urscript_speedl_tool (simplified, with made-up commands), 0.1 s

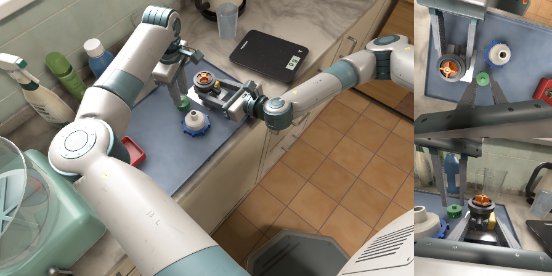R -47 676 564, -72 30 63, 66 0 75, 66. L -134 648 516, 0 100 0, -35 0 -94, 36. Base. Camera 1650, -7 87 49, 100 8 0

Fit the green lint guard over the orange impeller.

right: speedl(in_tool([0.000, 0.000, 0.000, 0.00, 0.00, 0.00]), a=5)
right: rq_move(144)
left: speedl(in_tool([-0.002, 0.000, 0.018, 0.00, 0.00, 0.00]), a=5)
left: rq_move(184)
set_base([0.000, 0.000, 0.00])
